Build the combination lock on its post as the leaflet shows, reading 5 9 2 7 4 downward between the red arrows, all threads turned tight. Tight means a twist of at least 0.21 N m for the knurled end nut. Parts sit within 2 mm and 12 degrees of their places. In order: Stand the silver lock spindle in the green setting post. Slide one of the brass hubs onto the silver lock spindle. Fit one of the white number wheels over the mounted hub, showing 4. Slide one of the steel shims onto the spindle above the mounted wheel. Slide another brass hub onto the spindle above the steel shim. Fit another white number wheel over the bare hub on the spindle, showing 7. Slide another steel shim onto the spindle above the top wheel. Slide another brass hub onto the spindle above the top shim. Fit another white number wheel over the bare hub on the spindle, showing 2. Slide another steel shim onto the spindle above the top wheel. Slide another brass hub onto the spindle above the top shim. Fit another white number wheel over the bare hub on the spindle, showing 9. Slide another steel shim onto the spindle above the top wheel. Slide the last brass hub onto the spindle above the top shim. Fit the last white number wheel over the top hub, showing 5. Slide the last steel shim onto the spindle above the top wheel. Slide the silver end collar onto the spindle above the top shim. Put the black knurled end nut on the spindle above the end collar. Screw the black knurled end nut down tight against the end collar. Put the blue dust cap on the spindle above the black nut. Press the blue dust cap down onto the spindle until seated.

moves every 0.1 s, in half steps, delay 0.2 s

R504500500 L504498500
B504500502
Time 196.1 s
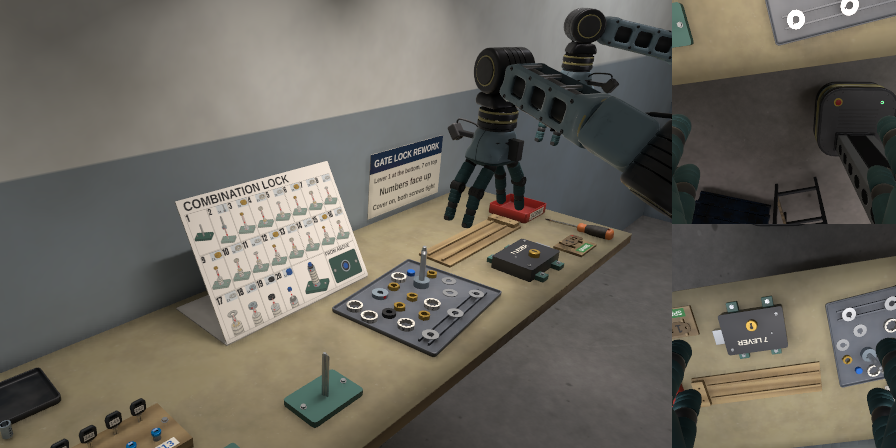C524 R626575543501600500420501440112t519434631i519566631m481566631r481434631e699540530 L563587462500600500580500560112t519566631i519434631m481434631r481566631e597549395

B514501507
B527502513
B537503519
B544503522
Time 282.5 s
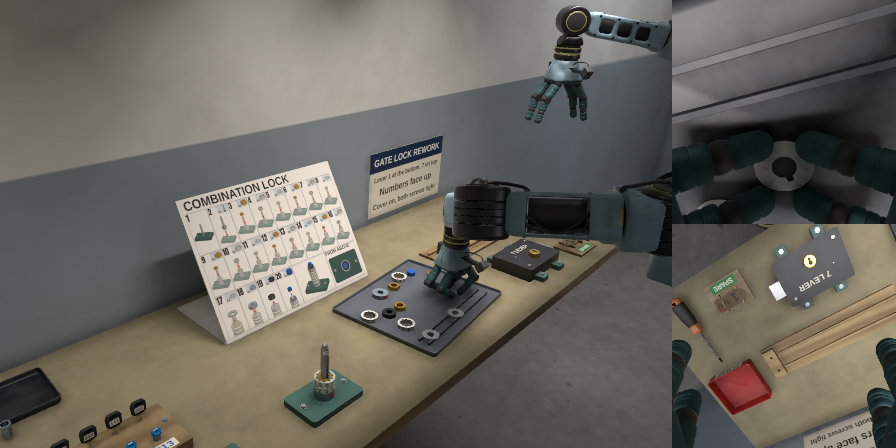C524 R639575591501600500404501471112t519434631i519566631m481566631r481434631e712536574 L571670533500600500418500442010t519514609i519487609m481487609r481513609e562589461

L474432464500534500500e489464457
L452428433500566500500
L427436400500600500500
L412448379500620500500
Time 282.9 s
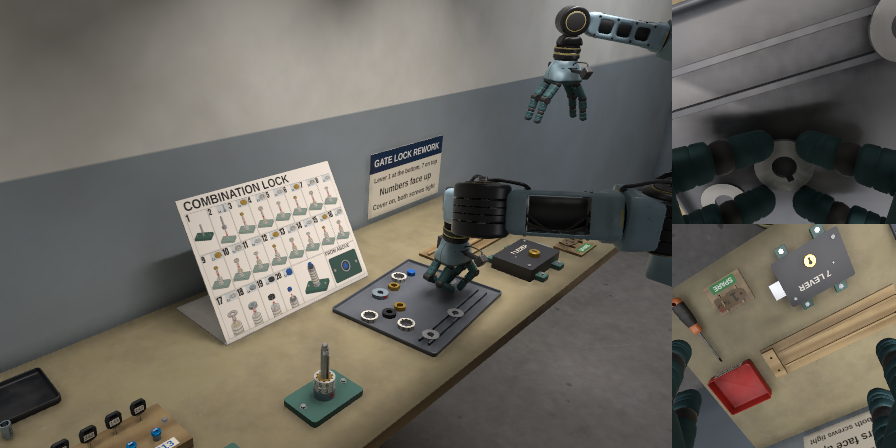C524 R639575592501600500404501471112t519434631i519566631m481566631r481434631e712535574 L567662528500600500411500455010t519513609i519487609m481487609r481513609e561584455

L403456368498634500500
L401458364498638500500
L399460362498640500500
L399460360498642500500
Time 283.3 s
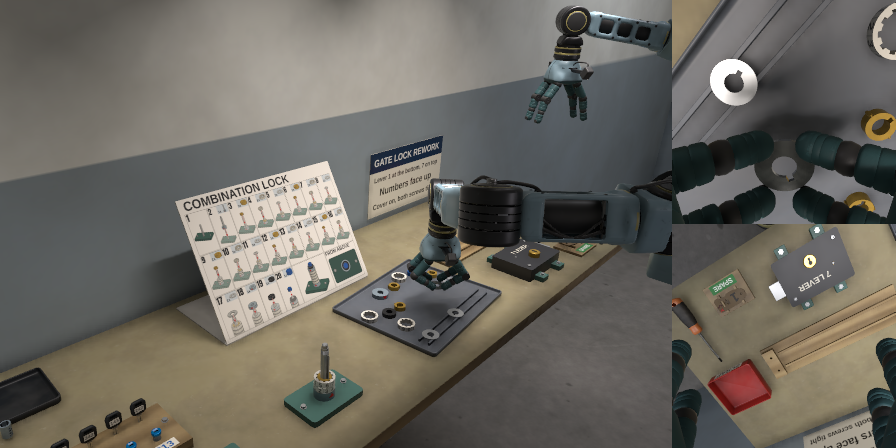C524 R639575591501600500404501471112t519434631i519566631m481566631r481434631e712535574 L555655511500600501401500513010t519513609i519487609m481487609r481513609e560582434

L399462360498642502500
L399462358498642502500
L399462360500642502500
L399462360498642500500
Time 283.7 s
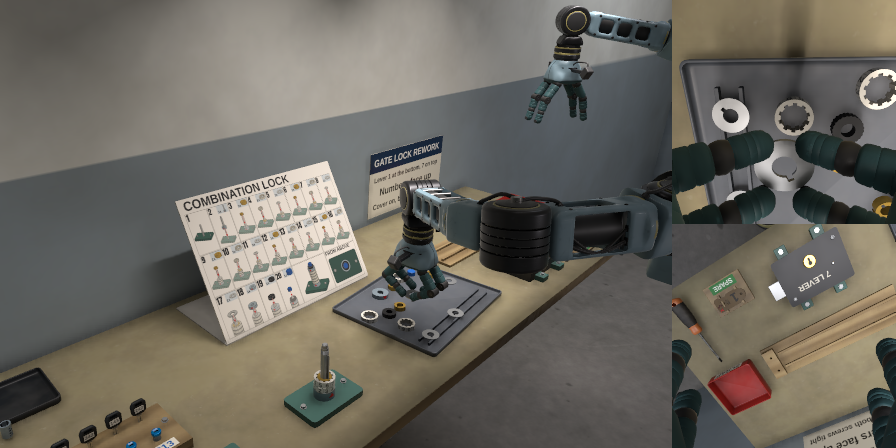C524 R639575591501600500404501471112t519434631i519566631m481566631r481434631e712535574 L538649490500600501438500578010t519513609i519487609m481487609r481513609e565582417

L399462360498642500500
L397462360498642502500
L397466360500642502500
L401474360498640502500
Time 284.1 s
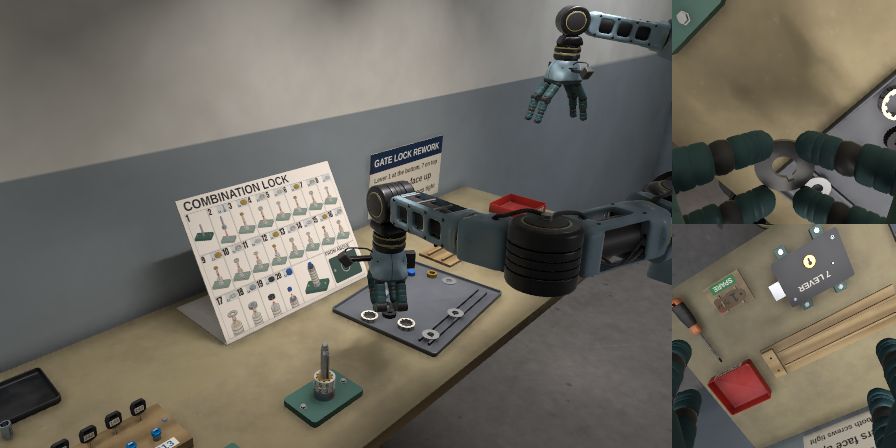C524 R639575591501600500404501471112t519434631i519566631m481566631r481434631e712535574 L520642465501600501520499598010t519513609i519487609m481487609r481513609e570582408

L410484374498628502500
L423494389498612502500
L443500418498584502500
L460500442498558502500
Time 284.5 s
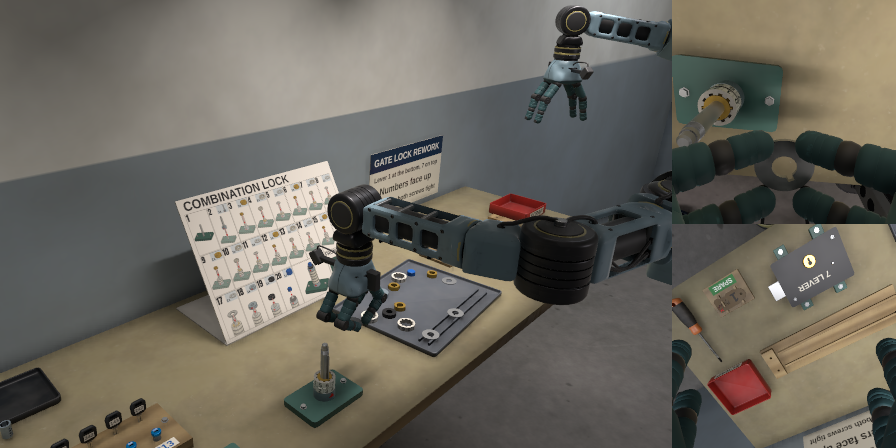C524 R639575591501600500404501471112t519434631i519566631m481566631r481434631e712535574 L506639447501600501575499566010t519513609i519487609m481487609r481513609e571582407

L478500467498534502500
hold
hold
hold
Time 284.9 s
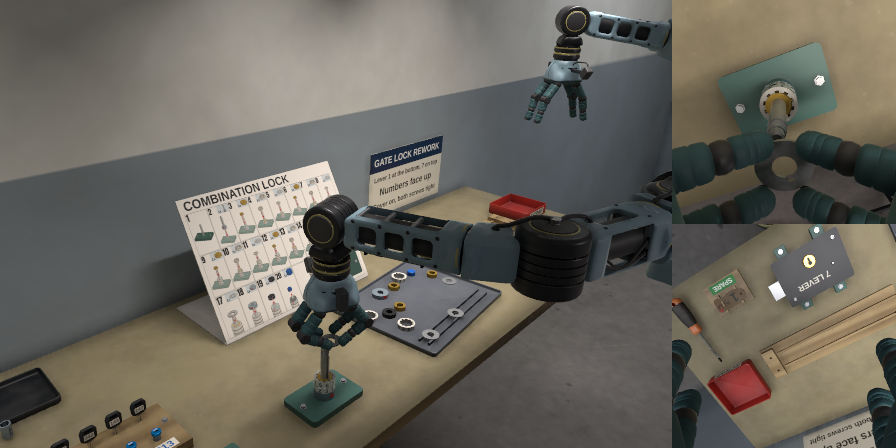C524 R639575591501600500404501471112t519434631i519566631m481566631r481434631e712535574 L500639438501600500592499539010t519513609i519487609m481487609r481513609e570582408

hold
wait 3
L504496502
hold
L504496502
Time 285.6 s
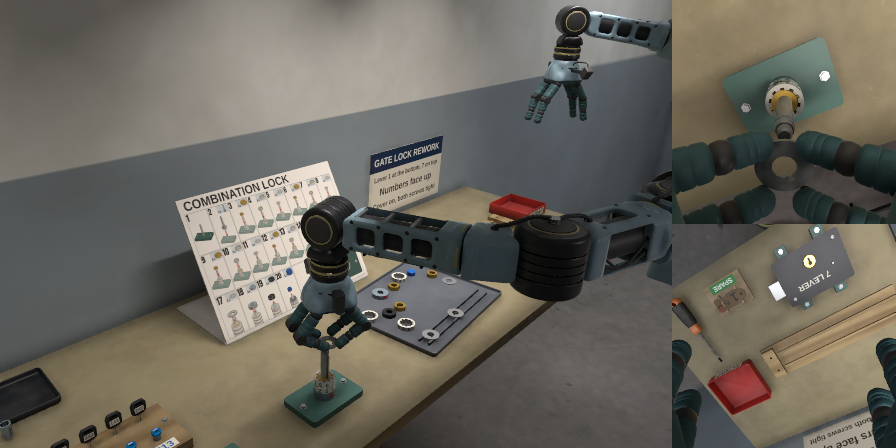C524 R639575591501600500404501471112t519434631i519566631m481566631r481434631e712535574 L499639438500600500593500537010t519513609i519487609m481487609r481513609e570582408

hold
hold
L499504512502502502500
L493512522
L493516520
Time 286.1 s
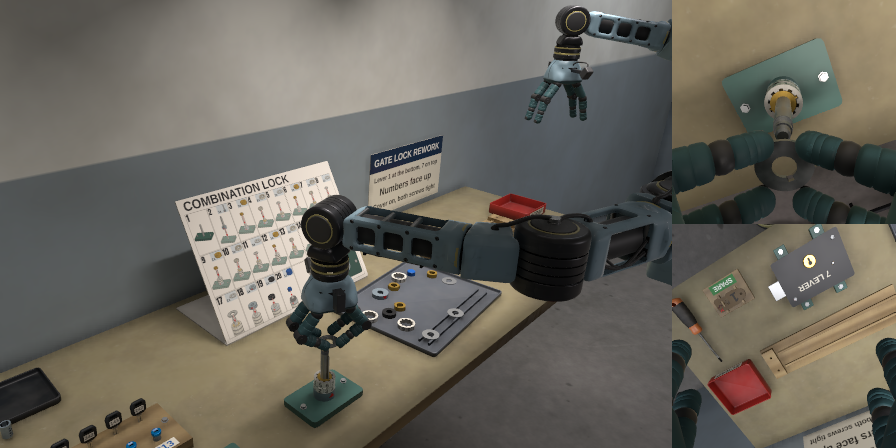C524 R639575591501600500404501471112t519434631i519566631m481566631r481434631e712535574 L499640439500600500593500537010t519513609i519487609m481487609r481513609e570582408

L497518514500502502500
L500522506
L504528502
L504536500
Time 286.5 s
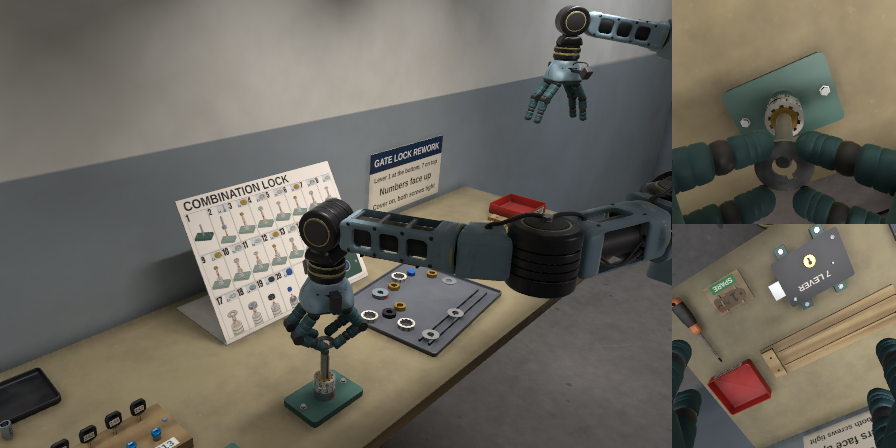C524 R639575591501600500404501471112t519434631i519566631m481566631r481434631e712535574 L498643441499600500593500536010t519513609i519487609m481487609r481513609e569583410

L502542500
L502554500t500496498i500505497m500506497r500496497
L504560500t500496498i500504498m500506497r500498499
L506558500
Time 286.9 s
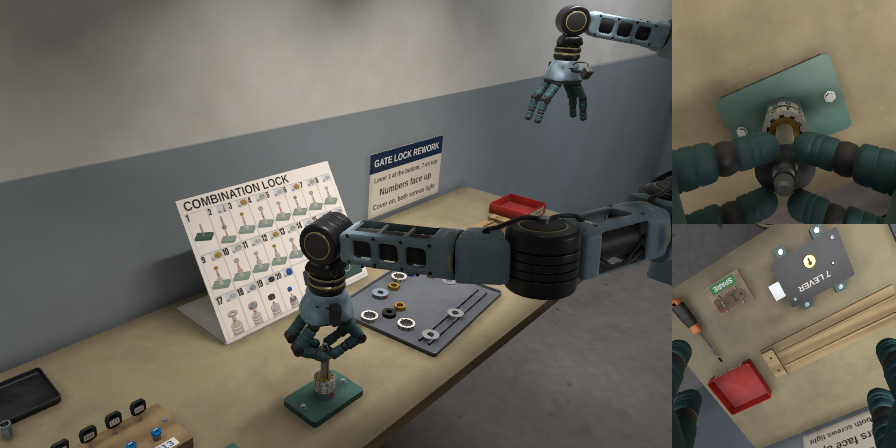C524 R639575591501600500404501471112t519434631i519566631m481566631r481434631e712535574 L498649441499600500593501536006t519512608i519490607m481489608r481509606e568584411

L506546500i500504498m500506496
hold
L506512500
hold
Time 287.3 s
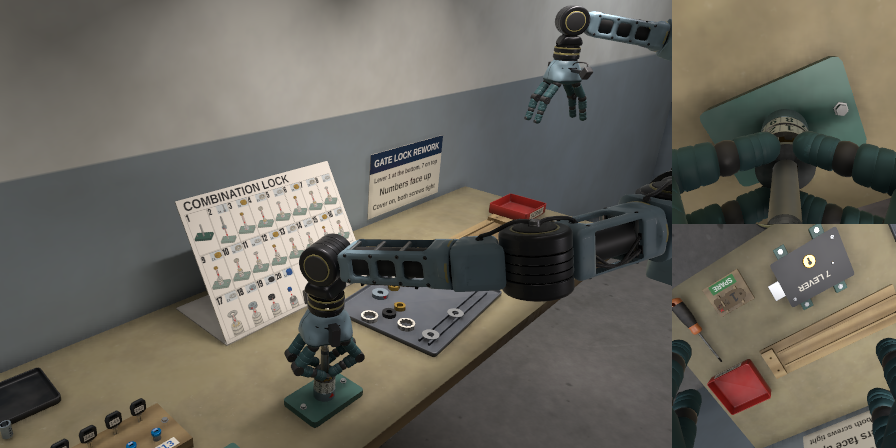C524 R639575591501600500404501471112t519434631i519566631m481566631r481434631e712535574 L498658441499600500593501536006t519512608i519490608m481489608r481508605e568586412

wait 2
Lt500497498i500503498m500505497r500501501
L504500502500498500500t500502499i500497500m500499499r500506502
Lt500507500i500491501m500493500r500511503
L504500500500500500500t500509501i500489502m500490501r500512503
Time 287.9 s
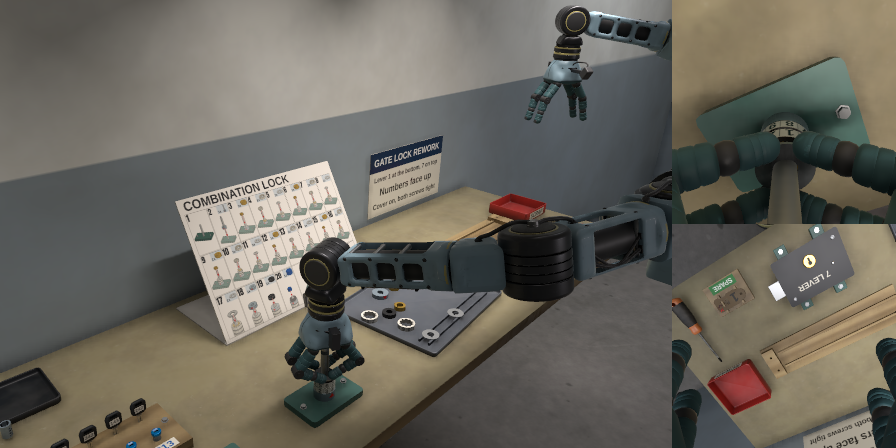C524 R639575591501600500404501471112t519434631i519566631m481566631r481434631e712535574 L498658441499600501593501536006t519512608i519490607m481489608r481509606e568586412

L504498500i500490502m500491501
Li500495501
Lm500498500
hold
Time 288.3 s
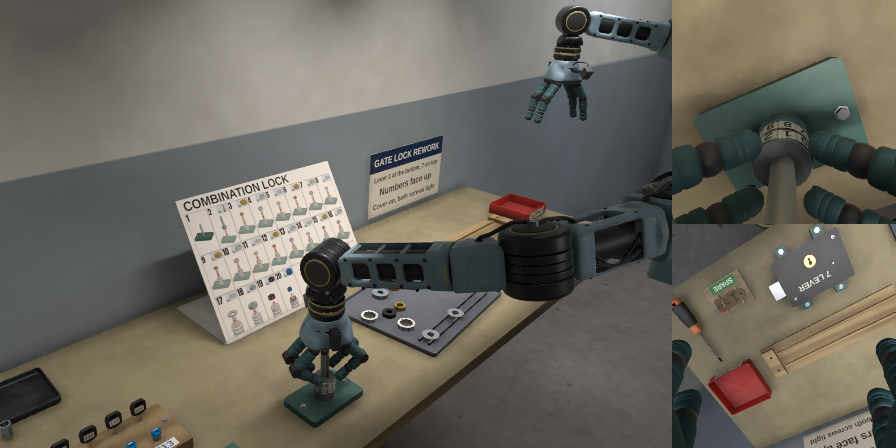C524 R639575591501600500404501471112t519434631i519566631m481566631r481434631e712535574 L498658441499600501593500536026t519521609i519479609m481479609r481521609e568586412

hold
Lt500502503i500498503m500499503r500502503
Lt500511513i500489513m500489513r500511513
Lt500525520i500473521m500473521r500527521
Lt500538517i500463518m500462518r500537518
Lt500532509i500467510m500467510r500533510
Li500479502m500479502
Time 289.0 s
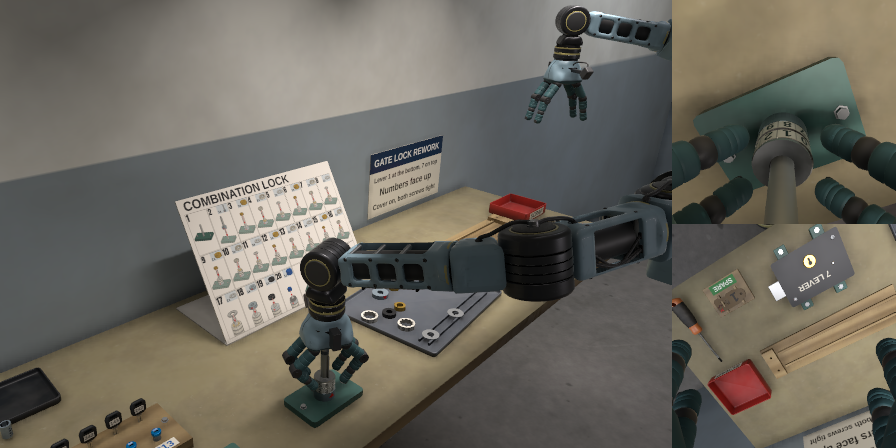C524 R639575591501600500404501471112t519434631i519566631m481566631r481434631e712535574 L498658441499600501593500536061t519539626i519462626m481462626r481538626e568586412

Lt500507500i500490500m500490500r500510500
hold
hold
L502472500t500488500i500512500m500512500r500488500
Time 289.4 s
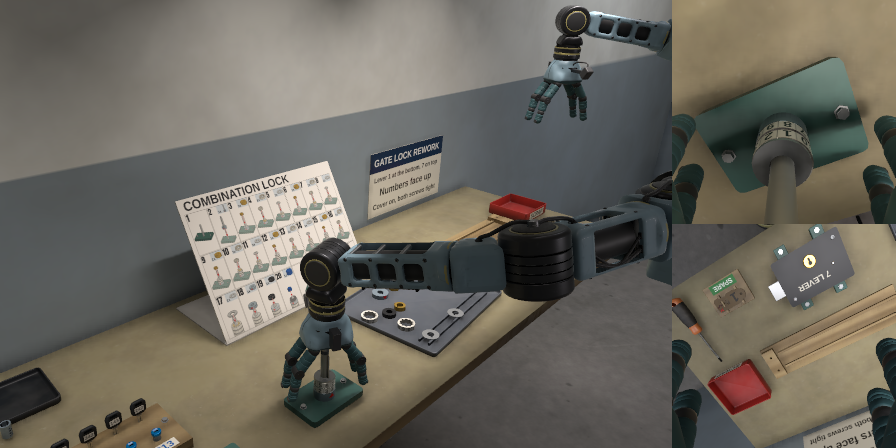C524 R639575591501600500404501471112t519434631i519566631m481566631r481434631e712535574 L498658441499600501593500536112t519566631i519434631m481434631r481566631e568586412

L502442500t500488500i500512500
L502398500t500489499i500510499m500511499r500489499
L506370506t500490499i500510499m500510499r500490499
L520366527500508500500t500489500i500511500m500511500r500489500
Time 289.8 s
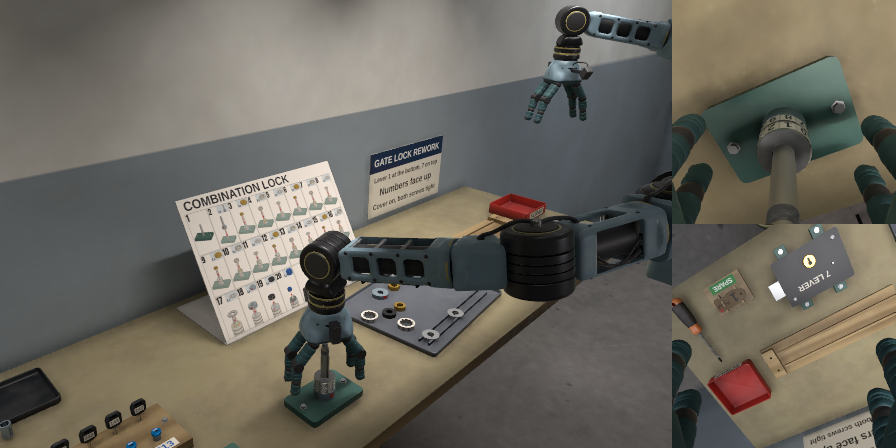C524 R639575591501600500404501471112t519434631i519566631m481566631r481434631e712535574 L498651441499600501593500536092t519554631i519445632m481445631r481554631e568584411

L536386554500514500500t500488500i500512500m500512500r500488500
L558426590500524500500t500488500i500512500m500512500r500488500
L574466619498528500500t500488500i500511500m500511500r500488500
L585500637498530498500t500488500i500511500m500512500r500488500
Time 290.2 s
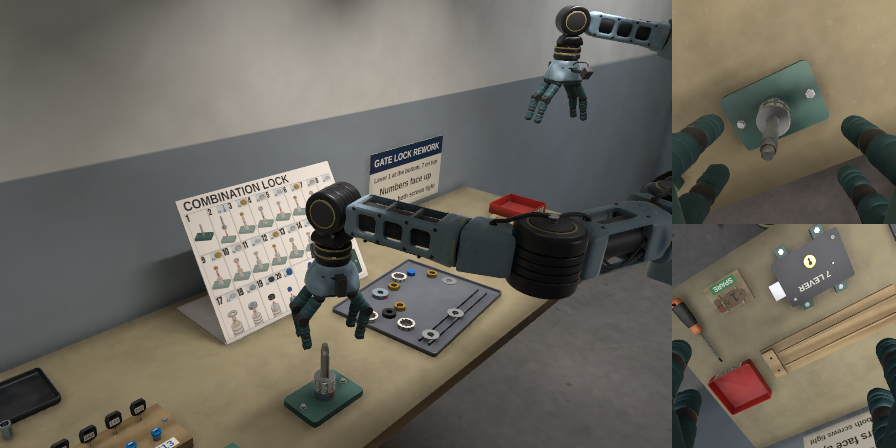C524 R639575591501600500404501471112t519434631i519566631m481566631r481434631e712535574 L503632450499600501596501528062t519538631i519460631m481460631r481540631e569582409

L590522644500526498500t500488500i500512500m500512500r500488500e482496533
Re500494500 L592532646500524498500t500495500i500512500m500512500r500489500e479496543
L592538646502522498500t500496500i500505500m500505500r500495500e478496556
L594540646502520498500t500499500r500499500
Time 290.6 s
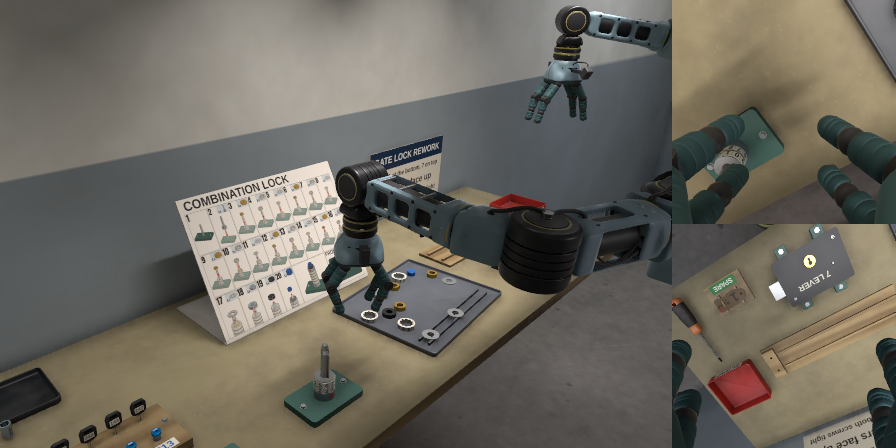C524 R639575591501600500404501471112t519434631i519566631m481566631r481434631e712535574 L516635473499600500599501514038t519526631i519473631m481473631r481527631e567581413

L594540646502520498500t500495499i500505499m500505499r500495499
L592540646502520498500t500499500i500501500m500501500r500499500
L592540646502520498500t500497500i500506499m500506499r500494499
L594540646502520500500t500501500i500501500m500501500r500500501
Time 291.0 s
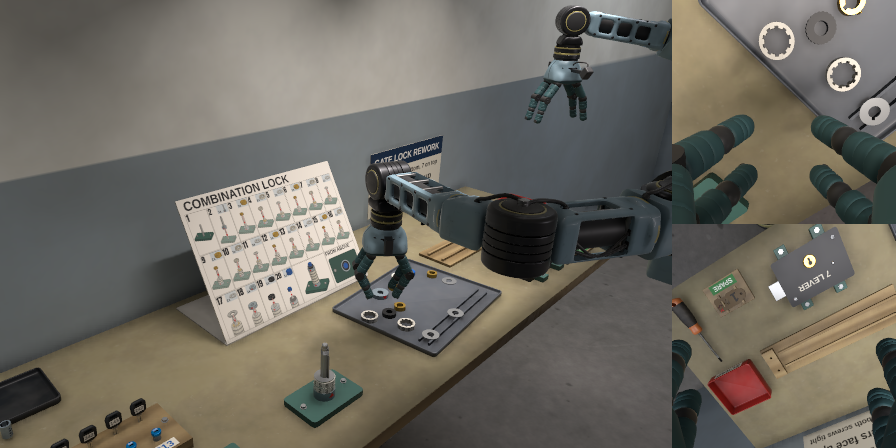C524 R639575591501600500404501471112t519434631i519566631m481566631r481434631e712535574 L528641493499600500600501505032t519523631i519475631m481476631r481524631e563582424

L594540646500520500500t500501500r500501500
L594540646500522500500m500499500r500502500e492508629
L594540646502522498500r500501500
L592540644502520498500m500499500
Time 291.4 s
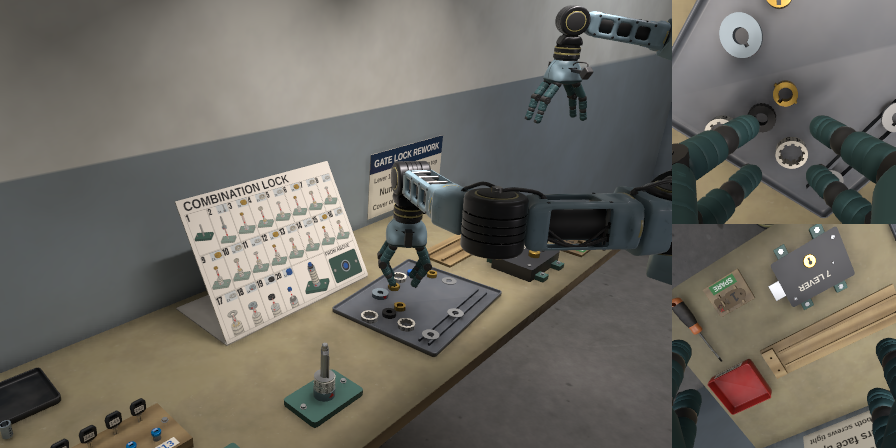C524 R639575591501600501404501471112t519434631i519566631m481566631r481434631e712535574 L542647516499600499600501494031t519524631i519477631m481477631r481524631e560583442

L589540639502520498500
L580538625502518500500
L569536606502514500500
L551530577502510500500
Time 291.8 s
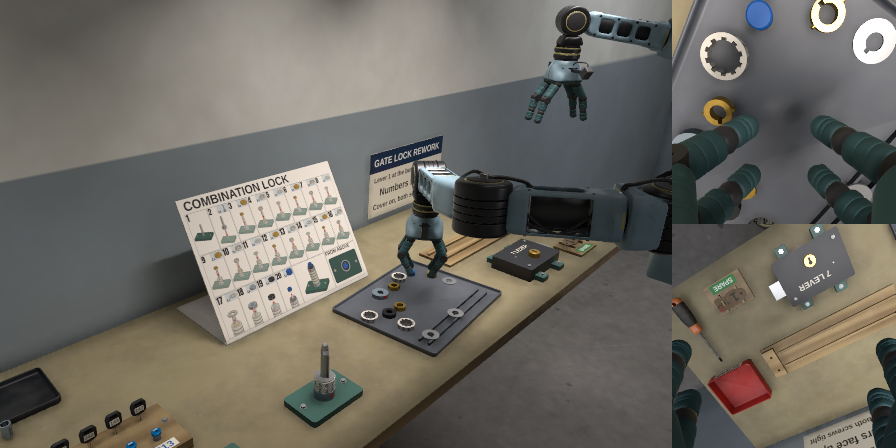C524 R639575592501600500404501471112t519434631i519566631m481566631r481434631e712535574 L555653538500600499599499483031t519524631i519477631m481476631r481524631e563586463

L535524550
hold
L511508511
hold
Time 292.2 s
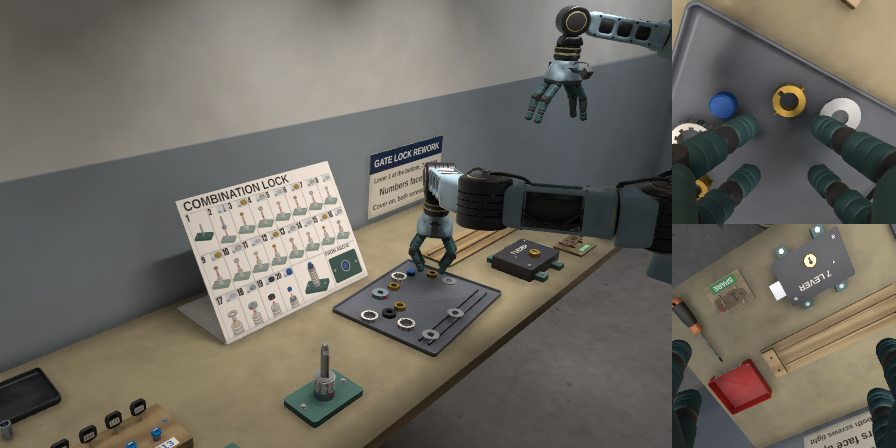C524 R639575592501600500404501471112t519434631i519566631m481566631r481434631e712535574 L562658548500600499598499479031t519524631i519477631m481476631r481524631e567588473

hold
hold
hold
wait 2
L500498496
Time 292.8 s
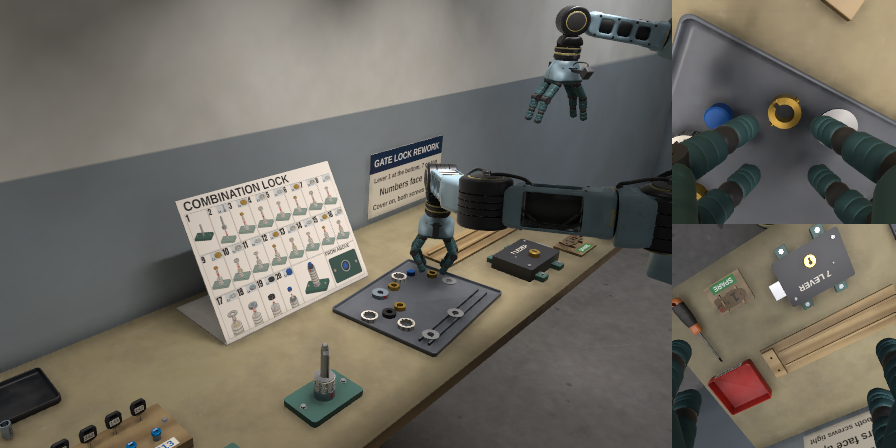C524 R639575592501600500404501471112t519434631i519566631m481566631r481434631e712535574 L562658549500600500598500479031t519524631i519477631m481476631r481524631e567589474

hold
L500498496
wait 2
L502516498
L502532496
L502540496
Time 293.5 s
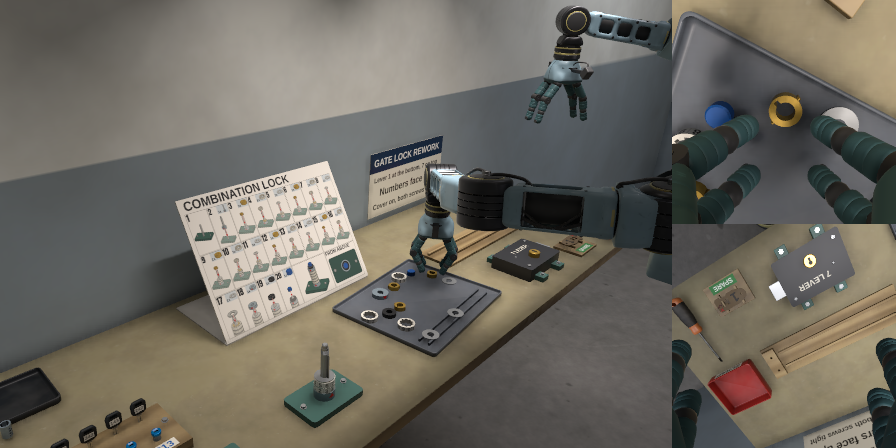C524 R639575592501600500404501471112t519434631i519566631m481566631r481434631e712535574 L562658549500600500598500479031t519524631i519477631m481476631r481524631e567589473

L502538496
L502524498
hold
L502504498
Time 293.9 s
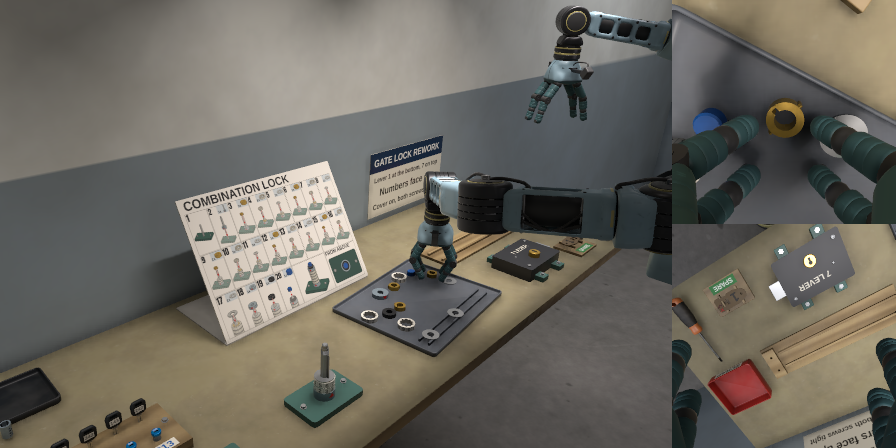C524 R639575592501600500404501471112t519434631i519566631m481566631r481434631e712535574 L562664548500600500598499479031t519524631i519477631m481476631r481524631e567592474

L502502498500502500500
hold
Li500499500
L502502498500500500500
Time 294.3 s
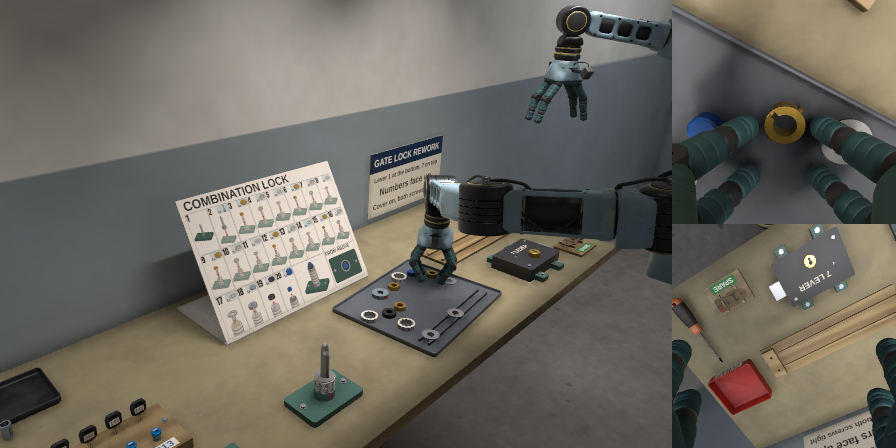C524 R639575591501600500404501471112t519434631i519566631m481566631r481434631e712535574 L562665548500600500598500478032t519524631i519476631m481476631r481524631e567592474

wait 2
Lt500496500i500504500m500504500r500495500
hold
Lt500495500m500505500
Lt500496500i500504500m500505500r500495500
Lt500496500i500504500m500504500r500494500
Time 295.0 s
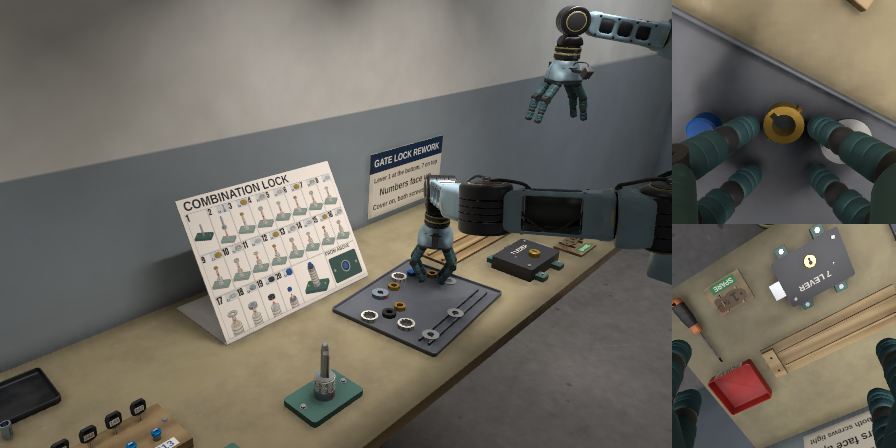C524 R639575591501600500404501471112t519434631i519566631m481566631r481434631e712535574 L563665548500600500598500478026t519521631i519479631m481479631r481523631e567592474

Lt500499500i500501500
Lt500499499i500503499r500496498
Lt500495498i500509497m500507498r500490497
Lt500491497i500514495m500512495r500486495
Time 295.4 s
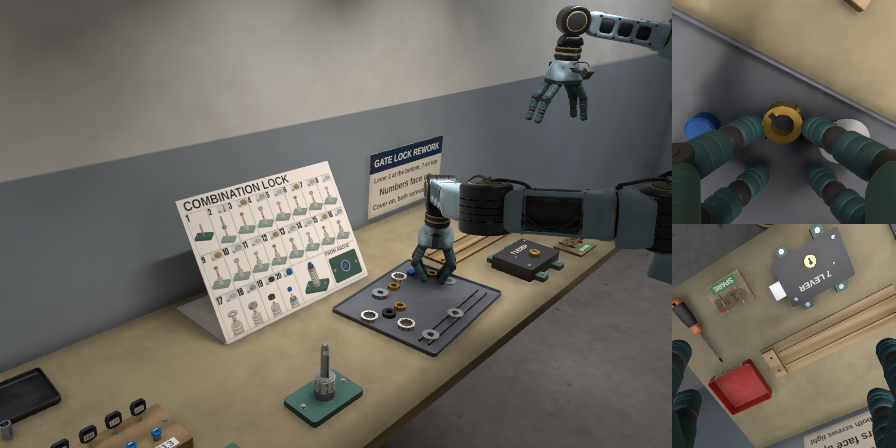C524 R640575591501600500404501471112t519434631i519566631m481566631r481434631e712535574 L563665548501600500598499478023t519518631i519479631m481483631r481522632e567592474

Lt500490497i500514495m500512495r500487495
Li500515496m500509497
Li500515495
Lt500491497
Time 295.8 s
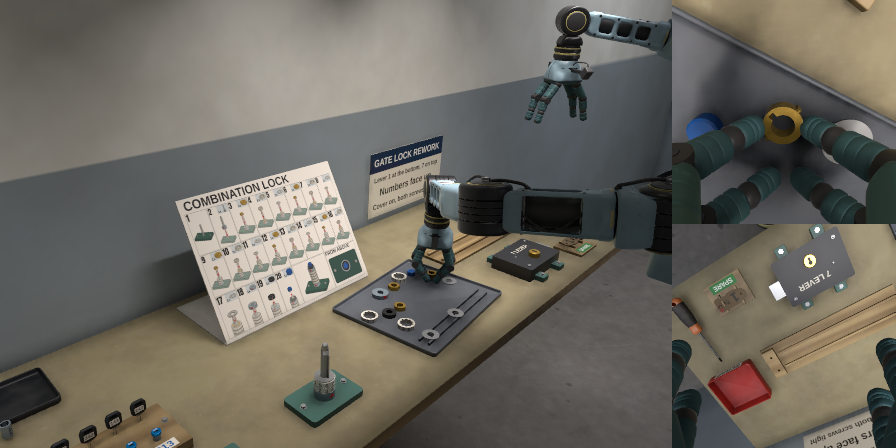C524 R639575591501600500404501471112t519434631i519566631m481566631r481434631e712535574 L562665548500600500598500478020t519517630i519481630m481493627r481509627e567592474

Lm500502499r500497500
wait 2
L500480496
L497456490500494500500
L482436469500472500500
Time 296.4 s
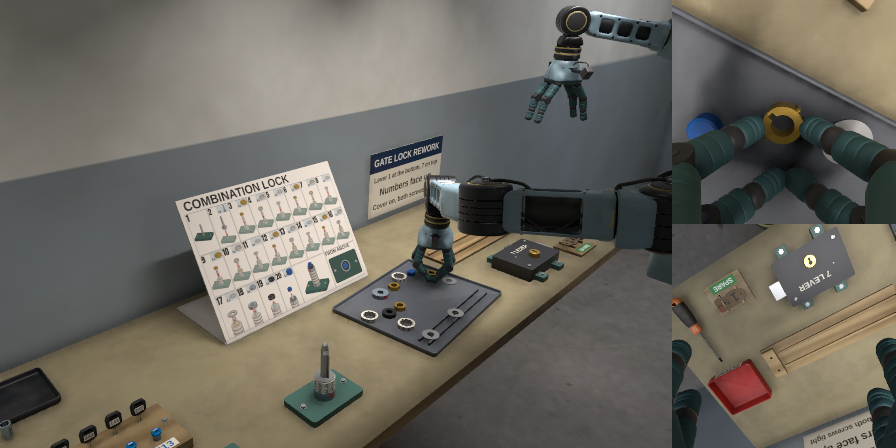C524 R639575592501600500404501471112t519434631i519566631m481566631r481434631e712535574 L562664548500600500598500478020t519517630i519481631m481494627r481508628e567592474

L464428442500444500500
L444436409500414500500
L428446386500394500500
L419458371500380498500
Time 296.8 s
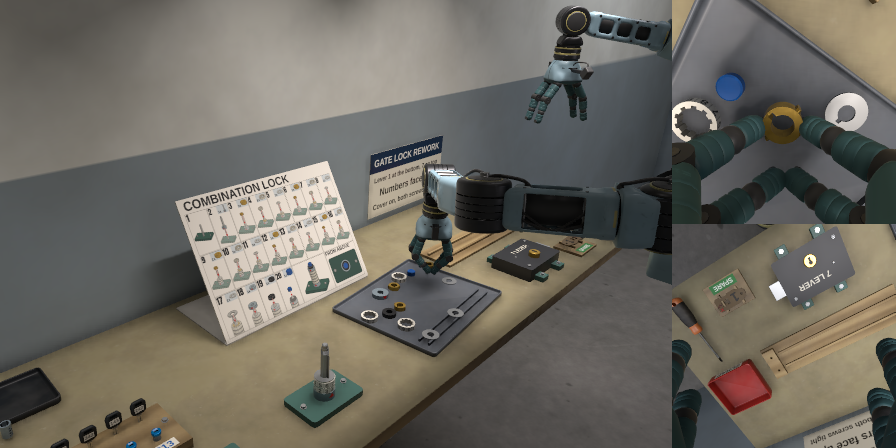C524 R639575592501600500404501471112t519434631i519566631m481566631r481434631e712535574 L556653539500600500600500509020t519517630i519481631m481494627r481508628e563587465

L417462365498374498500e482478381
L417464363498370498500e492482384
L417464363498370500500e501482390
L417464363498370500500
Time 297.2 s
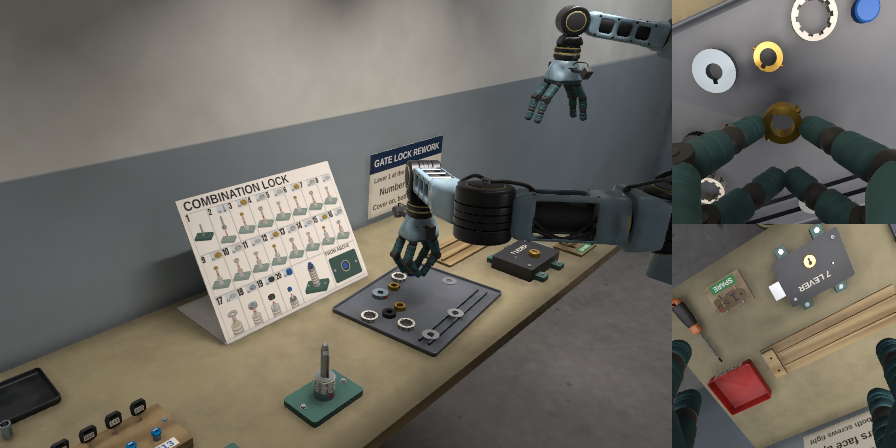C524 R639575591501600500404501471112t519434631i519566631m481566631r481434631e712535574 L545648521500600501577499563019t519517630i519481631m481494627r481508628e560583446

L415464363498370500500
L415466363498370500500
L415466363498370500500
L417464363498370500500
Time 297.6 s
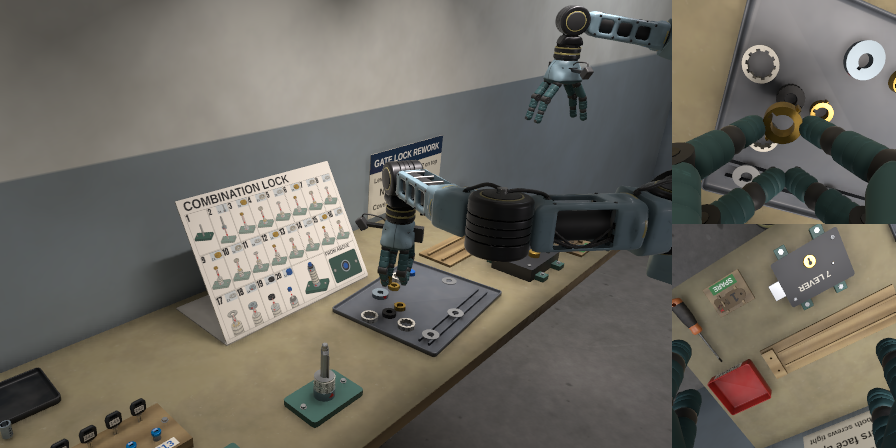C524 R639575591501600500404501471112t519434631i519566631m481566631r481434631e712535574 L531642500500600501517499599019t519517630i519481631m481494627r481508628e561582429

L417464363498370500500
L417464363498370500500
L417466363498370500500
L417472365498370500500
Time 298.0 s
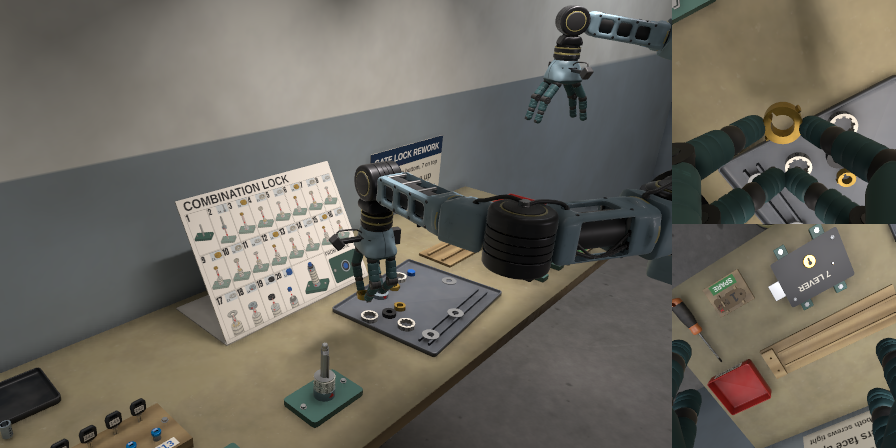C524 R639575591501600500404501471112t519434631i519566631m481566631r481434631e712535574 L516636476501600501441500581019t519517630i519481631m481494627r481508628e565581418

L419480369498374500500
L428490382498386502500
L439498398498402502500
L457500425498426502500
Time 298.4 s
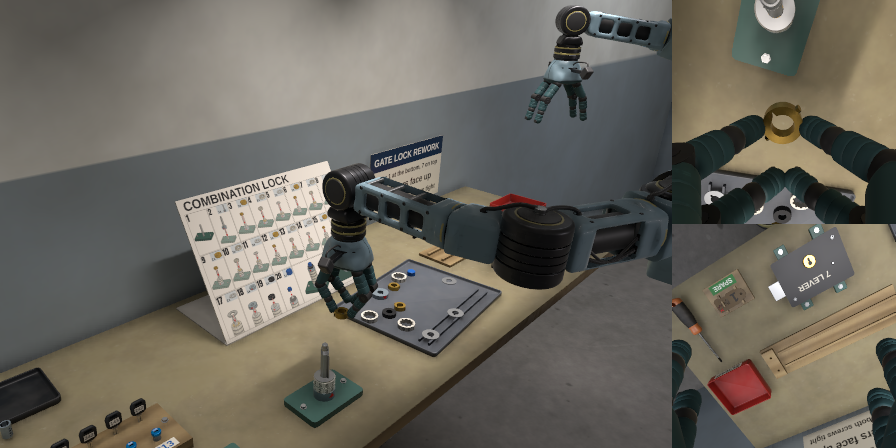C524 R639575591501600500404501471112t519434631i519566631m481566631r481434631e712535574 L504634458501600501406500534019t519517630i519481631m481494627r481508628e567581414

L471500448498450502500
L484500471498472502500
hold
L500498496500494500500
